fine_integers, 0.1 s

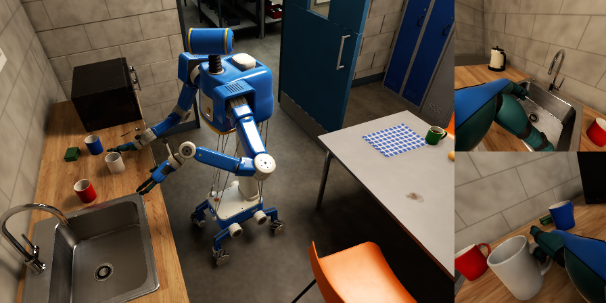R 653 -98 951, 70 58 -42, 63 -77 0, 0, tips 54 100 78, 22 49 67, 5 57 88. L 566 321 1134, 60 -54 -59, -67 -74 0, 96, tips 15 12 123, 21 -106 124, 4 -106 125. Base. Camera 628 1288 2034, -32 -69 -65, -88 47 -7
65272,-9790,95136,-22366,-7977,-14310,0,5405,9997,7755,2232,4930,6675,462,5688,8826,56596,32095,113412,23714,-9119,12050,9600,1519,1198,12310,2118,-10571,12422,408,-10625,12528,0,0,0

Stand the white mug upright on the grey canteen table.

65619,-9797,95048,-22364,-7987,-14298,0,5454,9986,7770,2233,4943,6646,463,5588,8626,56600,32095,113409,23712,-9118,12052,9600,1511,1193,12311,2123,-10562,12426,404,-10615,12531,6,18,0
